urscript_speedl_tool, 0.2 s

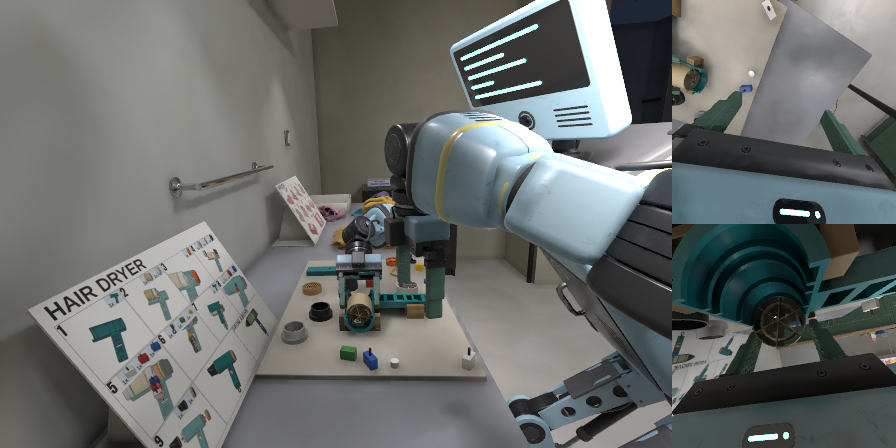R 35 357 708, -6 57 -82, 100 0 -8, 67. L 111 222 470, 1 100 0, 14 0 -99, 110. Base. Camera 424, -1 23 97, 100 5 0

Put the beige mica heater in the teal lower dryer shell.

speedl(in_tool([0.000, 0.000, 0.000, 0.00, 0.00, 0.00]), a=5) # right
rq_move(94) # right
speedl(in_tool([0.000, 0.000, 0.000, 0.00, 0.00, 0.00]), a=5) # left
rq_move(0) # left
set_base([0.000, 0.000, 0.00])
